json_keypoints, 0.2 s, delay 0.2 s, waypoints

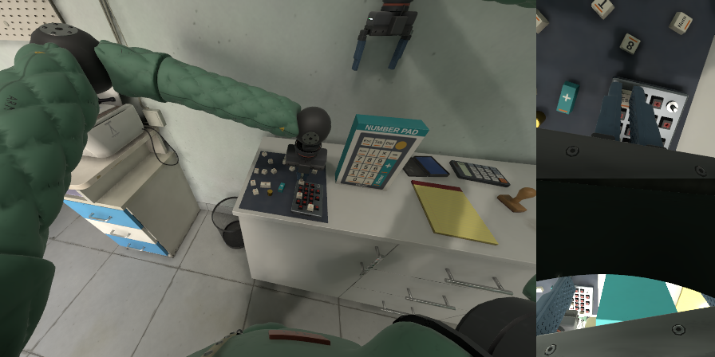R 741 -406 326, 0 0 -100, 0 -100 0, 110. L 559 -171 50, 19 -7 -98, -33 -94 0, 10. Camera 143 -13 465, 71 -7 -70, -11 -99 0
{"right": {"points": [741.5, -406.5, 445.9, 741.3, -341.3, 326.0, 741.3, -471.3, 325.8]}, "left": {"points": [535.8, -163.3, 167.9, 554.2, -185.5, 50.5, 564.0, -157.4, 50.5]}}

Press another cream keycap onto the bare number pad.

{"right": {"points": [741.7, -406.7, 445.6, 741.6, -341.7, 325.6, 741.6, -471.7, 325.5]}, "left": {"points": [535.1, -163.6, 165.0, 554.0, -184.1, 47.5, 562.8, -159.1, 47.6]}}
